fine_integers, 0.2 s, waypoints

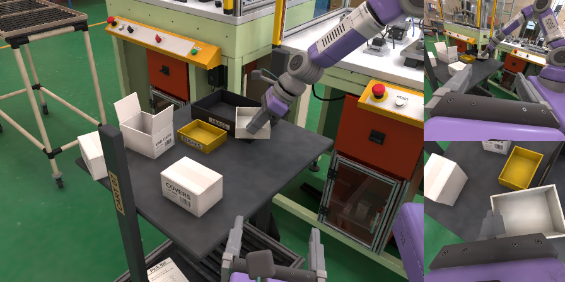R 497 -414 936, 56 6 -83, 10 -100 -1, 3. L 435 105 1087, -5 -100 -7, -100 5 -1, 94. Camera 465 452 1475, 14 -82 -56, -99 -17 -1
49729,-41387,93585,-29628,-1431,-9123,325,43530,10536,108739,12161,-12948,11495,9400

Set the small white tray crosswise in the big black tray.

50996,-45821,93685,-30181,1006,-9323,0,43524,10558,108749,12154,-12947,11495,9400
